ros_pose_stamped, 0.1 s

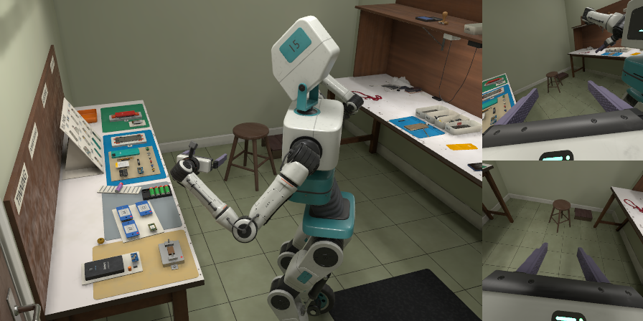R -7 -614 152, 42 -66 -62, -85 -53 0, 76. L 446 83 234, -7 -97 -22, -100 7 -3, 128. Base. Camera -66 1567 1035, 22 -86 -47, -97 -24 -1
right_pose: {position: {x: -0.0070, y: -0.6135, z: 0.1515}, orientation: {x: 0.788, y: -0.437, z: 0.380, w: 0.209}}
right_gripper: {position: 0.0759}
left_pose: {position: {x: 0.4465, y: 0.0825, z: 0.2340}, orientation: {x: 0.525, y: -0.578, z: 0.433, w: 0.449}}
left_gripper: {position: 0.1280}
base: {forward: 0.0000, left: 0.0000, turn_left: 0.000}

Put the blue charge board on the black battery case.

right_pose: {position: {x: -0.0070, y: -0.6137, z: 0.1514}, orientation: {x: 0.788, y: -0.438, z: 0.380, w: 0.210}}
left_pose: {position: {x: 0.4465, y: 0.0828, z: 0.2340}, orientation: {x: 0.526, y: -0.577, z: 0.434, w: 0.448}}
base: {forward: -0.0076, left: 0.0003, turn_left: -0.077}
